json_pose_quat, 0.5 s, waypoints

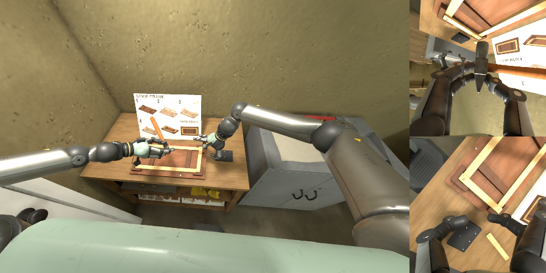R 525 21 127, -2 36 -93, 69 68 25, 31, tips 0 -25 129, 23 103 129, 0 24 131, -23 103 129. L 488 231 220, 53 -68 -50, 76 64 -6, 13, tips 0 19 143, 23 -13 144, 0 -12 145, -23 -58 147. Base. Head 5 52. Camera 131 8 766, 62 5 -79, 8 -100 0
{"right": {"position": [0.525, 0.021, 0.127], "rotation": [0.079, -0.365, -0.913, -0.166], "gripper": 0.031, "thumb": [0.000, -0.025, 0.129], "index": [0.023, 0.103, 0.129], "middle": [0.000, 0.024, 0.131], "ring": [-0.023, 0.103, 0.129]}, "left": {"position": [0.488, 0.231, 0.220], "rotation": [0.441, 0.351, 0.791, -0.237], "gripper": 0.013, "thumb": [0.000, 0.019, 0.143], "index": [0.023, -0.013, 0.144], "middle": [0.000, -0.012, 0.145], "ring": [-0.023, -0.058, 0.147]}, "base": [0.000, 0.000, 0.000], "head": [0.081, 0.901]}

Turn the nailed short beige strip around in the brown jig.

{"right": {"position": [0.509, 0.026, 0.111], "rotation": [0.024, -0.157, -0.986, -0.047], "thumb": [0.000, -0.026, 0.129], "middle": [0.000, 0.024, 0.130]}, "left": {"position": [0.488, 0.232, 0.221], "rotation": [0.442, 0.352, 0.791, -0.236], "gripper": 0.000, "thumb": [0.000, 0.001, 0.136], "index": [0.023, -0.001, 0.140], "middle": [0.000, 0.003, 0.139]}}
